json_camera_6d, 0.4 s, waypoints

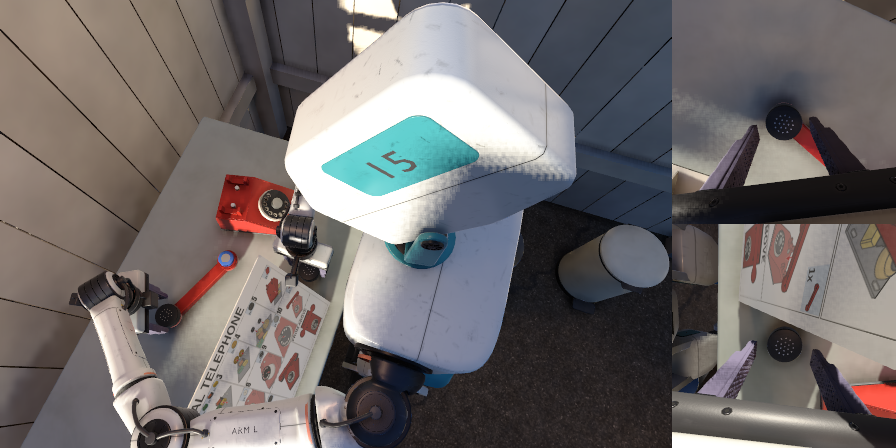R -72 108 1027, 1 36 93, -94 -32 13, 77. L -426 217 973, 1 36 93, -17 -92 35, 72. Base. Camera 1058, -1 -36 -93
{"right": {"position": [-0.072, 0.108, 1.027], "rotation": [-0.344, 0.879, -0.331, -0.939, -0.318, 0.132], "gripper": 0.077}, "left": {"position": [-0.426, 0.217, 0.973], "rotation": [-0.985, 0.163, -0.052, -0.170, -0.920, 0.354], "gripper": 0.072}, "base": [0.000, 0.000, 0.000]}

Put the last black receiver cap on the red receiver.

{"right": {"position": [-0.073, 0.123, 1.070], "rotation": [-0.345, 0.877, -0.335, -0.939, -0.318, 0.135], "gripper": 0.077}, "left": {"position": [-0.425, 0.217, 0.973], "rotation": [-0.986, 0.161, -0.051, -0.169, -0.920, 0.355], "gripper": 0.072}, "base": [0.000, 0.000, 0.000]}
